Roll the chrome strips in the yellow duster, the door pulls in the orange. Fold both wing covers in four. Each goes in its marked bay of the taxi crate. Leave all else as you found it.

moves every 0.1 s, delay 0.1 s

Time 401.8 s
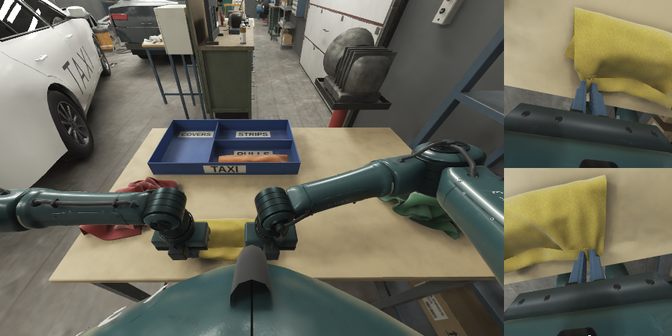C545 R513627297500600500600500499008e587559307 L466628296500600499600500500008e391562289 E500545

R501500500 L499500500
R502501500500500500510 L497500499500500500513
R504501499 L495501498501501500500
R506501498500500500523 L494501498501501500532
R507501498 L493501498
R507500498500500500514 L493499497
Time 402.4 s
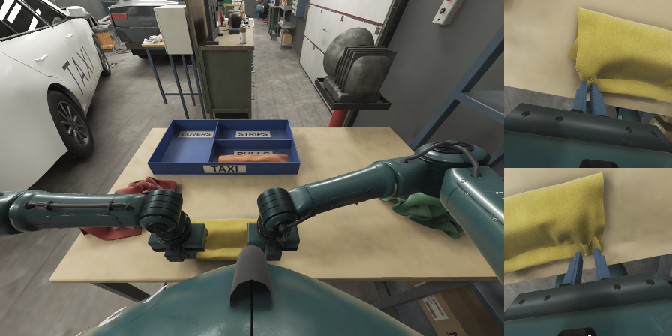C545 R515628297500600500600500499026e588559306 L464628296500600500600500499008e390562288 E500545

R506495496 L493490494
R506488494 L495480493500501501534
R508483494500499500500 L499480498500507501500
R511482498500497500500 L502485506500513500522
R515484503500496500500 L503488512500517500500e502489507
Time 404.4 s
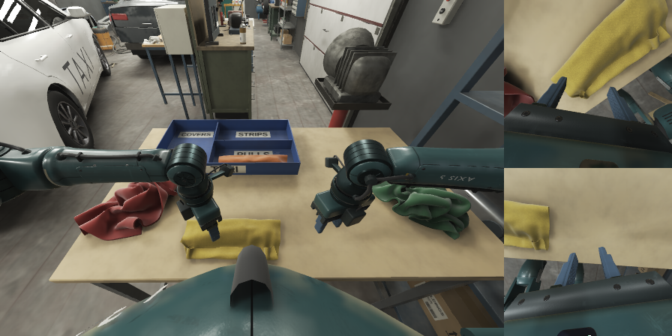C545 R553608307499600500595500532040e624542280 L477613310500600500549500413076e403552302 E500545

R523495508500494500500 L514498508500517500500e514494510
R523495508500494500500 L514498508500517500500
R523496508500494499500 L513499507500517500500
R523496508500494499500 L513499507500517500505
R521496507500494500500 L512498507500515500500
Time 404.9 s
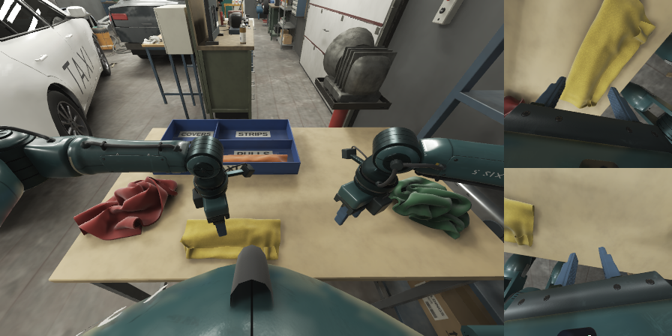C545 R566605311500600500590500543040e630541271 L484613314500600500519500402083e411550307 E500545

R518496506500495500500 L511498506500513500500
R514497505500497500500 L508499505501510500500
R509498503500498500500 L505500503501507500500
R505499502 L503500502500504500500
hold
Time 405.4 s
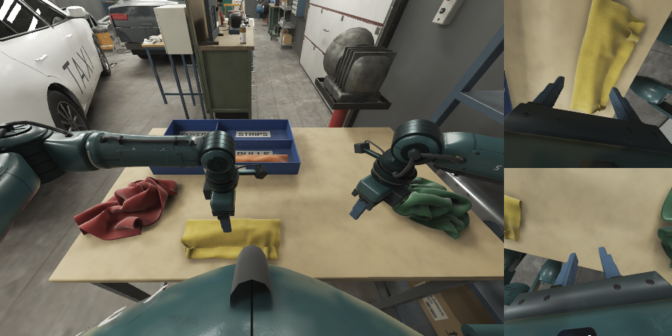C545 R573603314499600500587501549040e632541266 L489612316500600500500500400084e414550308 E500545

L500500500
hold
hold
L500504500
L500508499500500500497
L500513499
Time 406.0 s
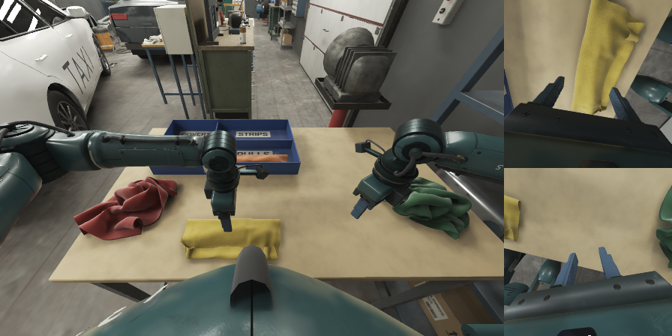C545 R573603314500600500587500549040e632541266 L489613317500600500499500400084e415550309 E500545

L500516499
L500518499
L501518499500499500497
L501518500
L500518500
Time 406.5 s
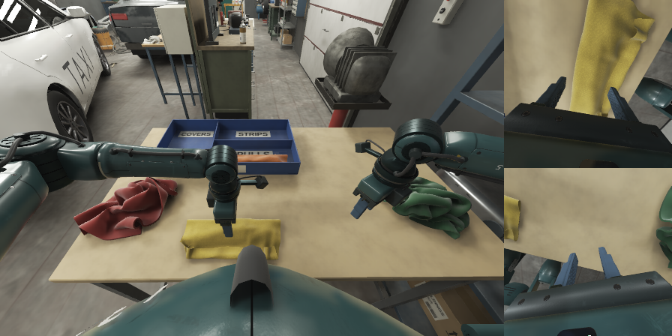C545 R573603314500600500587500549040e632541266 L489621316500600500499500400078e415555308 E500545

L500518500
L500517500
L500514500
L500511500
hold
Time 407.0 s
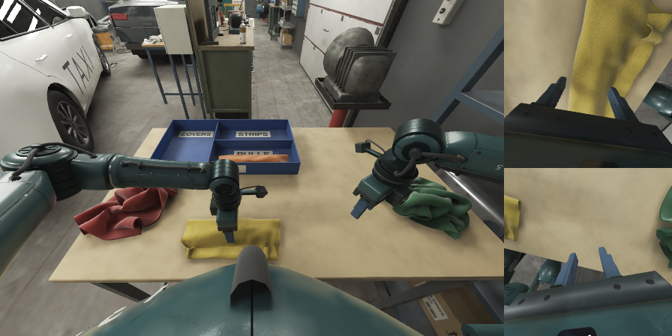C545 R573603314500600500587500549040e632541266 L489630316500600500499500400078e416559307 E500545

L500501500
hold
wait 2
L500501500
L500502500
L500503500
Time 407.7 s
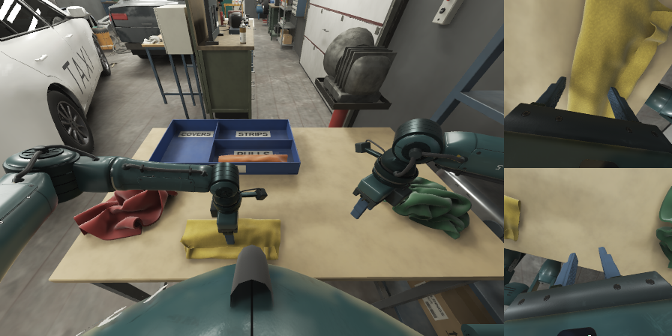C545 R573603314500600500587500549040e632541266 L489631316500600500499500400078e416560307 E500545

L500502500
L500502500
L500502500
L500503500
L500503500
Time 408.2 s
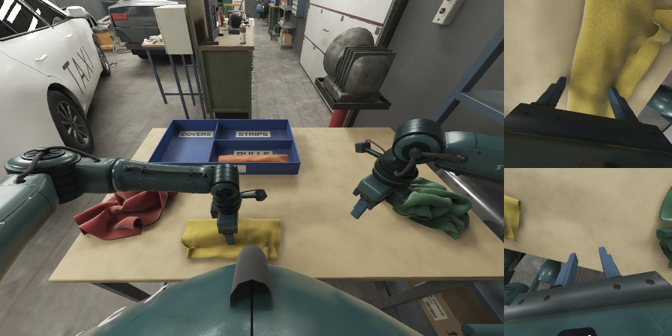C545 R573603314500600500587500549040e632541266 L489633316500600500500500400078e417561307 E500545

L500502500
L500502500
L500501500
L500499500
L500500500
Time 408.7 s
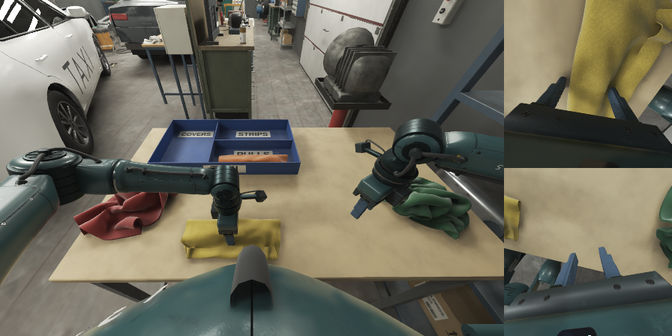C545 R573603314500600500587500549040e632541266 L489634316500600500499500400078e417561307 E500545

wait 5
L500500500500500500496
hold
L500500500500500500495
hold
hold
hold
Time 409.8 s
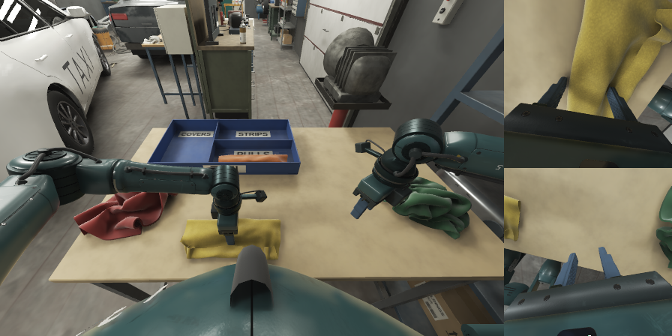C545 R573603314500600500587500549040e632541266 L489634316500600500499500400073e417561307 E500545

L500500500500500500495
hold
L500500500500500500497
hold
hold
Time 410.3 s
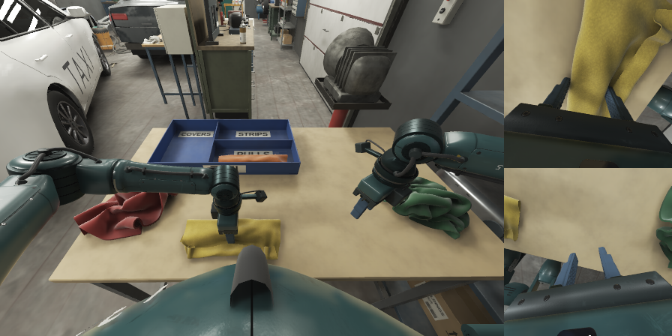C545 R573603314500600500587500549040e632541266 L489634316500600500499500400065e417561307 E500545

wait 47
L500501500500500500496
hold
hold
hold
L500500501500500500497
hold
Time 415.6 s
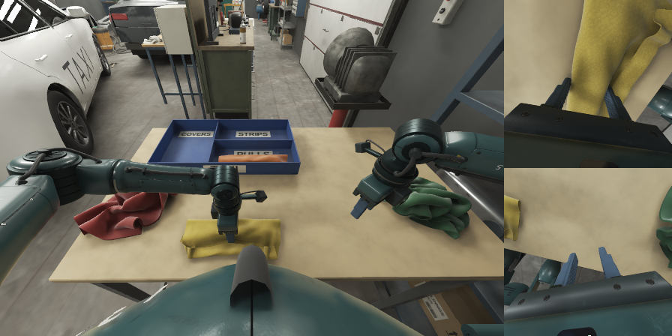C545 R573603314500600500587500549040e632541266 L489634316500600500499500400062e417561307 E500545

hold
L500500500
L500500500501500500497
hold
L500500500500500500500
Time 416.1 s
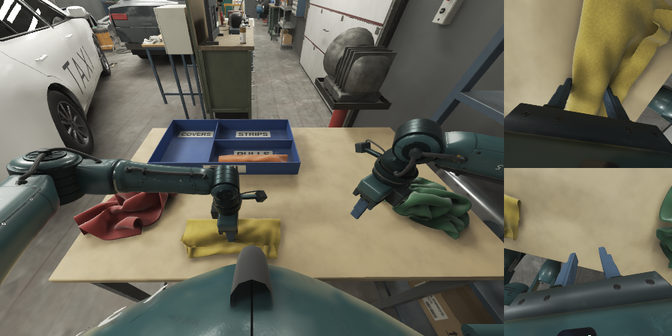C545 R573603314500600500587500549040e632541266 L489634316500600500499500400056e417561307 E500545

hold
hold
hold
L500500500500500500496
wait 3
L500500500500500500504
hold
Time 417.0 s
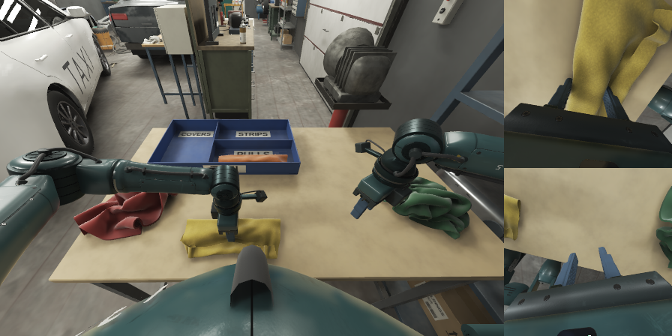C545 R573603314500600500587500549040e632541266 L489634316500600500499500400056e417561307 E500545

hold
hold
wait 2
L500498500
L500495501
L500491501
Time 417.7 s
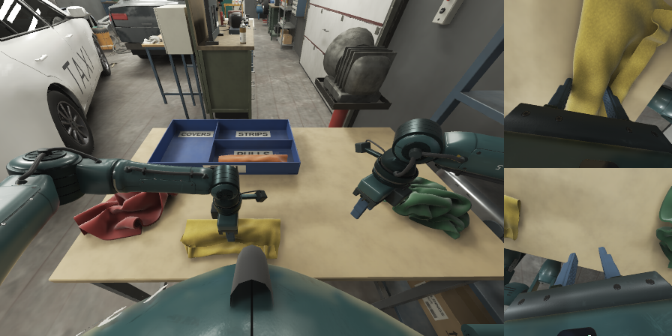C545 R573603314500600500587500549040e632541266 L489633316500600500499500400056e417561307 E500545

L500487501
L500484501
L500483502500500500504
L500483503
L500483504
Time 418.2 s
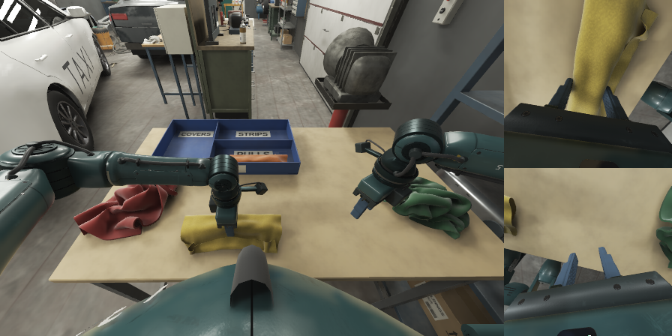C545 R573603314500600500587500549040e632541266 L489625317500600500500500400055e416557308 E500545

L500483504
L500483505
L500484505
L500484505
L501483505
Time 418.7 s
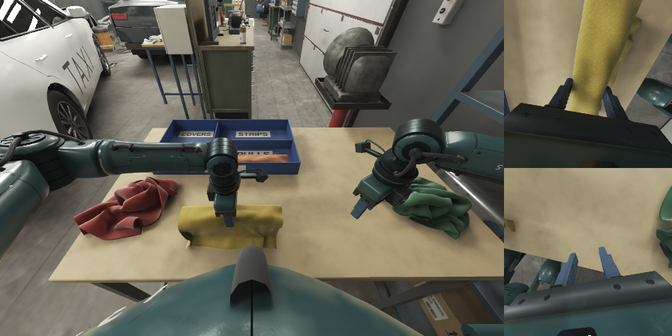C545 R573603314500600500587500549040e632541266 L489617319500600500499500400055e415554308 E500545

L500483505
L500485504
L500488504
L500490503
L500493502
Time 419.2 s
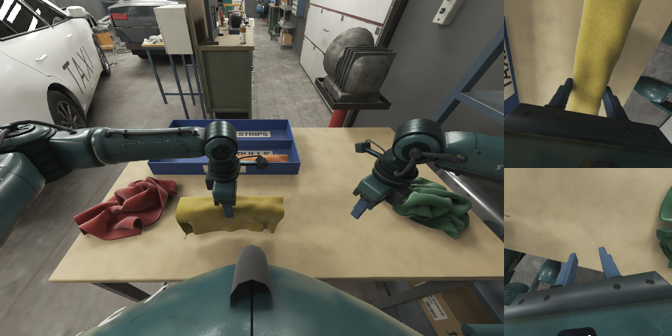C545 R573603314500600500587500549040e632541266 L489609322500600500499500400055e416550309 E500545

hold
hold
L500499500
hold
hold
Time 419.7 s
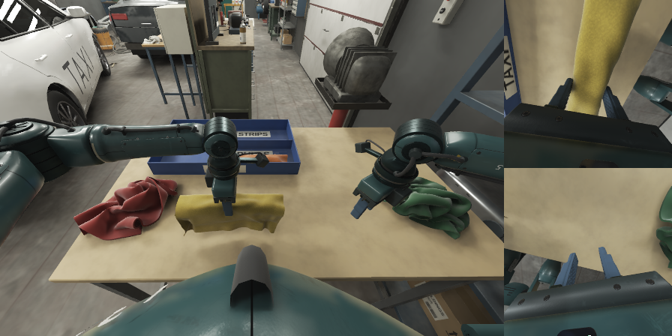C545 R573603314500600500587500549040e632541266 L489608322500600500499500400055e416549309 E500545

hold
hold
hold
hold
hold
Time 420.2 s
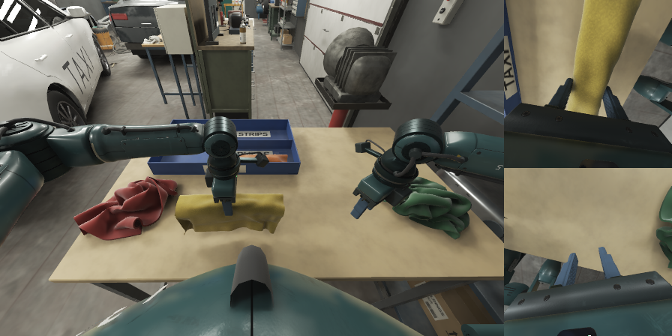C545 R573603314500600500587500549040e632541266 L489608322500600500499500400055e416549309 E500545

hold
hold
hold
hold
hold
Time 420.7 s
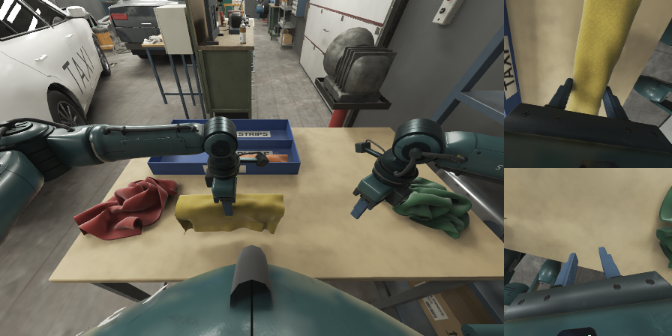C545 R573603314500600500587500549040e632541266 L489608322500600500499500400055e416549309 E500545

hold
hold
hold
hold
hold
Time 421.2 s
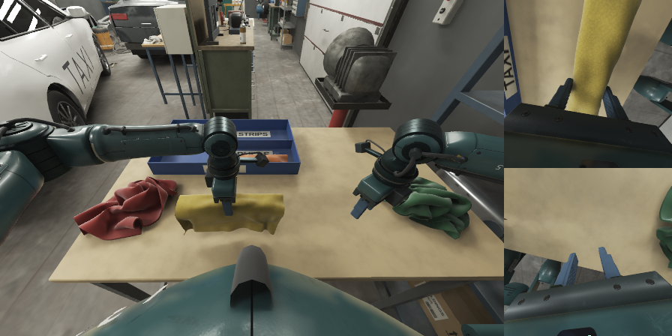C545 R573603314500600500587500549040e632541266 L489608322500600500499500400055e416549309 E500545

hold
L501496503
L501492506
L502487511e502491502
L502484514500501500500e505489503
L503481519e505489503
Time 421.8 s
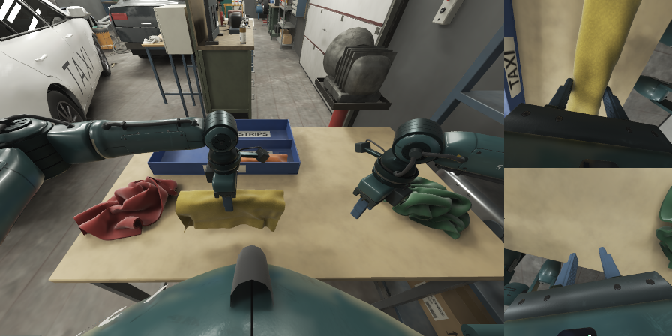C545 R573603314500600500587500549040e632541266 L490605325500600500499500400055e416547310 E500545

L504481522e508489504
L506484525501500499500
L507488527
L507492528500500500500
L507495529
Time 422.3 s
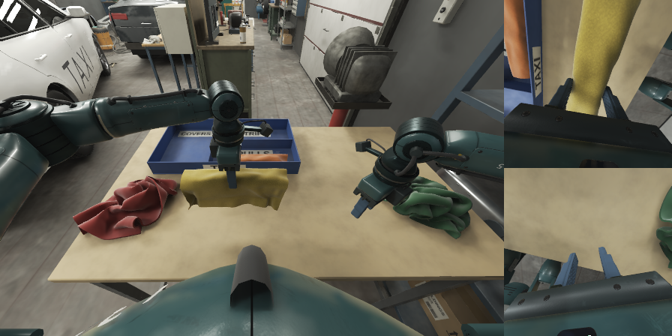C545 R573603314500600500587500549040e632540266 L493596337501600500499500400055e421542312 E500545

L508496529
L508496530
L508497529
L508497529
L507497526
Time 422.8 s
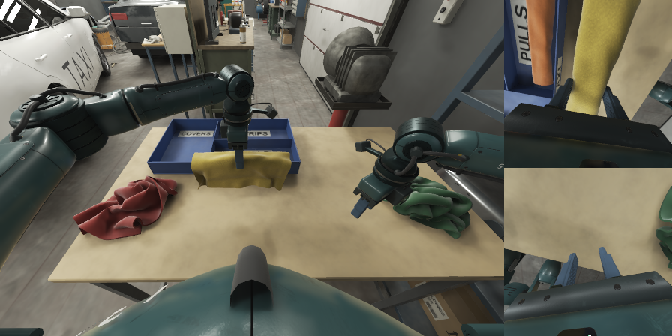C545 R573603314500600500587500549040e632540266 L497595353500600500499500400055e433541314 E500545

L506497523
L505498517
L503498511
L501499506e505497500
Le502497501
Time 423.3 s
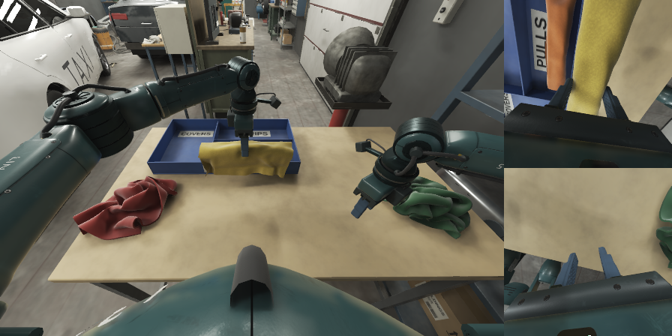C545 R573603314500600500587500549040e632540266 L500594364500600500499500400055e443540315 E500545

hold
hold
hold
L499499500
R499500501 L498499500 B500500499
R497500501500499500500 L497499500500499500500 B500499497
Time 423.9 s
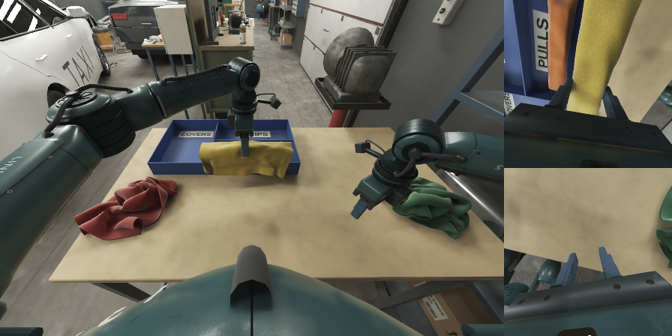C545 R573604314500600500587500549040e632541267 L500594364500600501499501400055e443541315 E500545

R496500501 L496499499 B501499496
R496500501500499500500 L494499498500499500500 B501499495
R495500502500499500500 L492500499 B501499494
R493499502500498500500 L491500499499498500500 B501498492
R493500503 L490499498 B501498491
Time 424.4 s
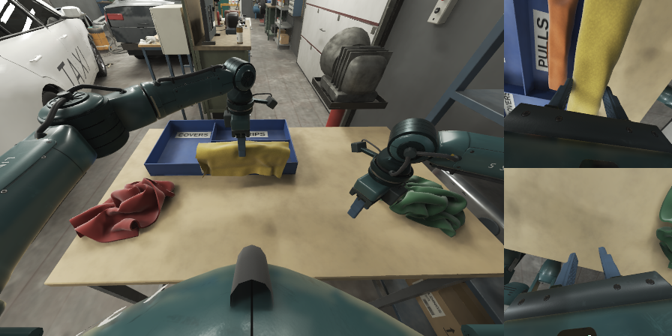C545 R571604315500600500586500550040e631541269 L497594364500600501500501400055e440541316 E500545

R492500503500498500500 L489499497500498500500 B501498490
R490500503500498500500 L487499497 B502498489
R489500504500498500500 L486500497500498500500 B502497488
R490500504500498500500 L484500497500497500500 B502497487
R488500504500497500500 L483500496500497500500 B502497486
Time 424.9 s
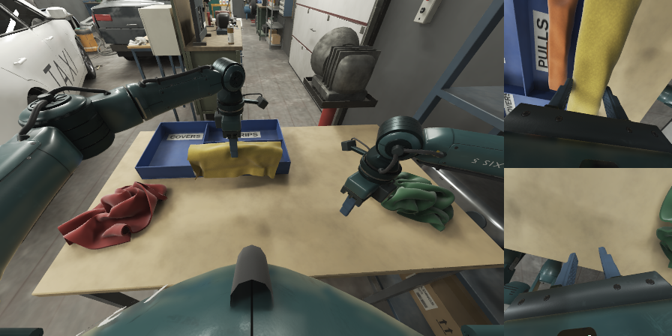C545 R567604316500600500585500553040e628541274 L491594363500600500504500400055e433541315 E500545

R486500504500497500500 L482499496500497500500e482497496 B502497485
R486500504500497500500 L481500496500496500500e482497495 B502497484
R486500504500496500500 L480499495500496500500e480498495 B503496483
R485500504500496500500 L480499494500497500500 B503496482
R484500504500496500500 L479499494499497500500 B503496482
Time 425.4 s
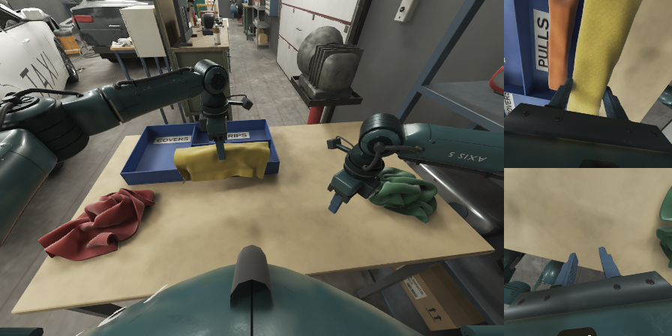C545 R559604319500600500581500558040e624541281 L481595361500600501510501401055e423541312 E500545

R482500504500496500500 L477499493499496500500 B503496481
R481500504501496500500 L476499492500496500500 B503495480
R482500504501496500500 L476500492500496500500 B503495479
R482500503500496501500 L476500491500495500500 B503495478
R480500503500496501500 L475499491500495500500 B503495477
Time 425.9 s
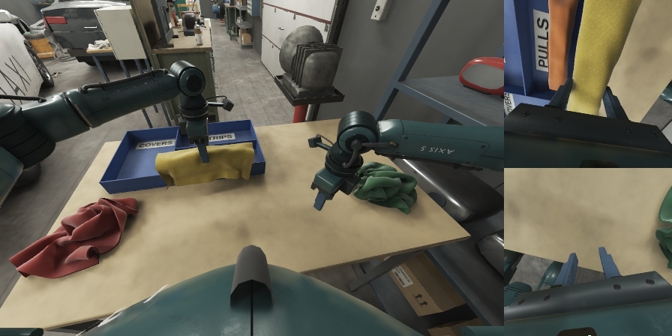C545 R549603321500600500576500565040e617541289 L467594357500600500518500402055e410542307 E500545

R479500503500495500500e484498516 L474499490500496500500 B503495477
R479500503500495500500e483496515 L474500489500496500500 B503495477
R479500503500495500500 L474500488499495500500 B504495476
R478500502500495500500 L474500488499495500500 B504495476
R478500502500495500500 L474500488500495500500 B504495476
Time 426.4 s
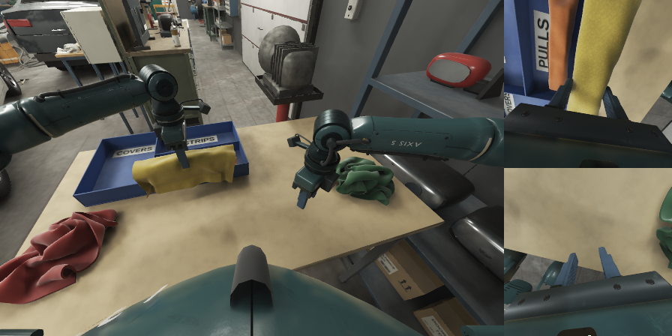C545 R538604323500600500570500571040e608541297 L453595351501600500527500404055e398542300 E500545

R478499501500495500500 L473499486500495500500e478496481 B503495475
R477499501500495500500 L473499485500495500500 B503494475
R477500500500495500500 L474499486500495500500 B504494475
R477500500500495500500 L474499485500495500500 B504494475
R477500500500495500500 L473500485500495500500 B504495474
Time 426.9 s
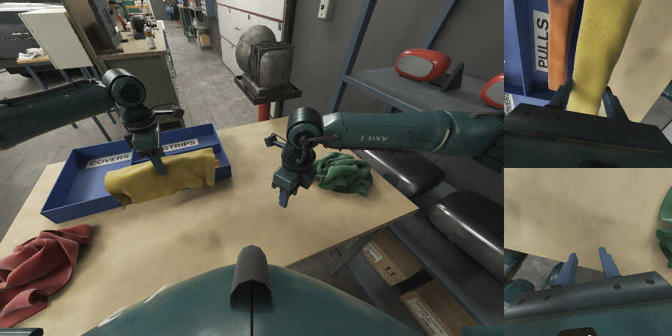C545 R527603324500600500564500577040e599541304 L440594345501600501535500406055e388541290 E500545

R478500499500495501500 L474500483500495500500 B504495475
R478500498500495501500 L475499483499495500500 B504495475
R478500499500495500500 L475500483499495501500 B503494475
R478500498501495500500 L475500483500495501500 B503494475
R478500497501495500500 L476499482500495500500 B504494475
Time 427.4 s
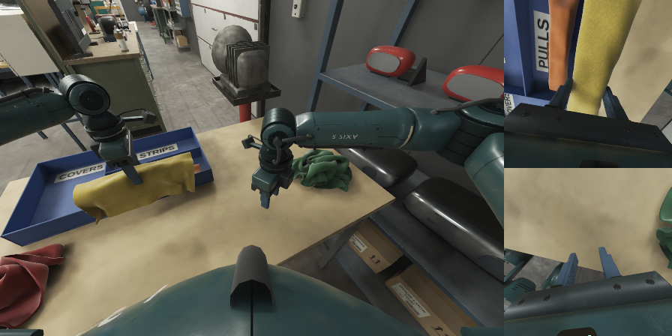C545 R513603323500600499555501583040e587542309 L425594335500600500544500410055e378542276 E500545

R478500497500495500500 L477499482500495500500 B504495475
R478500498500496500500 L478500483500495500500 B503495476
R479500497500496500500 L478500482500495500500 B503495477
R480500496500495500500 L479499481500496500500 B503495478
R480500496500495501500 L480499482500496500500 B504495478
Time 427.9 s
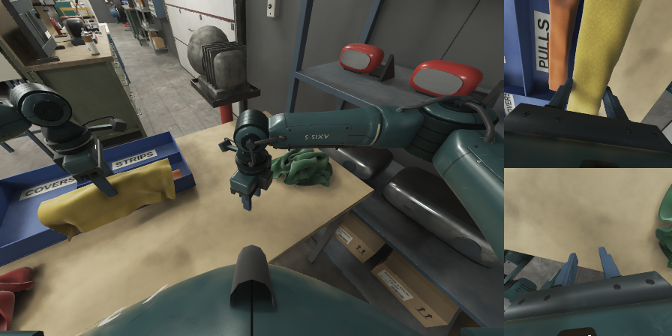C545 R502603322500600500548500588040e576542312 L413594326500600501552501415055e372541262 E500545

R480500496500496501500 L481500483499496500500 B504495478
R482500496500496500500 L482500483499496500500 B503495479
R482500496500496500500 L483500482500496500500 B502496479
R483499495500496500500 L483499482500496500500 B503496480
R484500495500496500500 L484499484500496500500 B503496481
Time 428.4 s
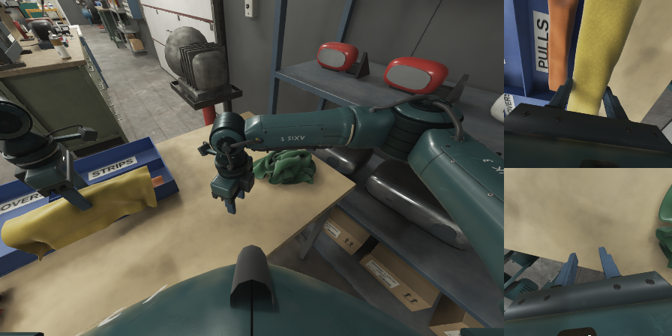C545 R492603320500600499542501591040e567542313 L404594317500600500558500418055e369541250 E500545

R485500496500497500500 L486500485500496500500 B503496482
R486500496501497500500 L487499485500497500500 B502496483
R485500495501497500500 L487499485500497500500 B502496484
R487500495500497500500 L488500486500497500500 B502497485
R488500496500497500500 L489500487500497500500 B502497486
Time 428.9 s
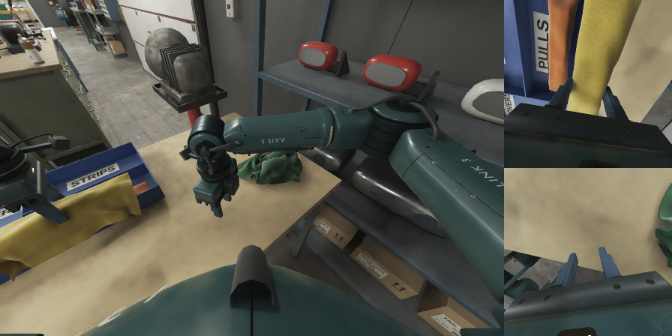C545 R484603318500600500536500593040e559543314 L396594309500600501563500422055e368540239 E500545

R489500496500497501500 L490500488500497500500 B502497487
R490500496500497501500 L490499489 B502497488
R491500496500498500500 L492499490500498500500 B502498489
R492500497500498500500 L493500491500498500500 B502498490
R493500497 L494500491500498500500 B501498491
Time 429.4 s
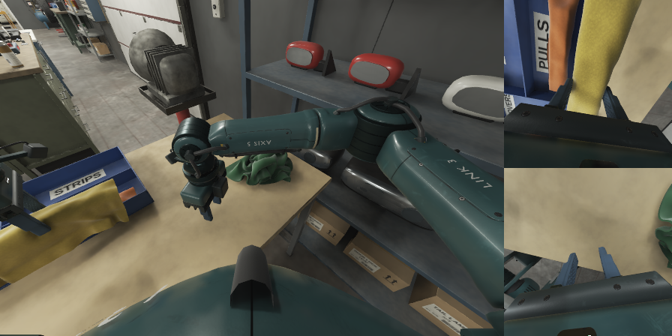C545 R478603315500600500531500595040e554543314 L390594303500600501567500426055e368539231 E500545

R494500498500499500500 L495499493e501502492 B501498492
R495500498500499500500e494496499 L495499494500499500500e500504494 B501499494
R495500498 L495500495 B501499495
R496500499500499500500 L497500496500499500500 B501499496
R498500499 L499499497 B500499497
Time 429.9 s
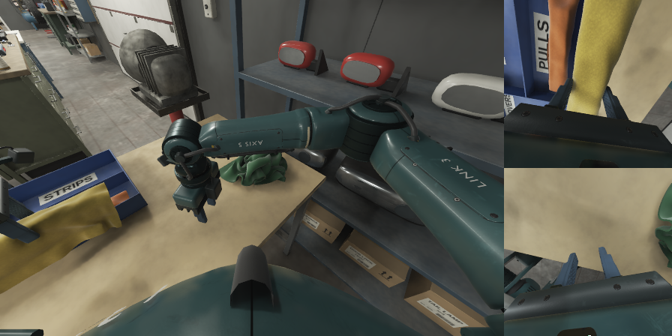C545 R475603314500600500529500596040e551542313 L387594299500600501568500427055e369540226 E500545

L499499499
hold
hold
hold
hold
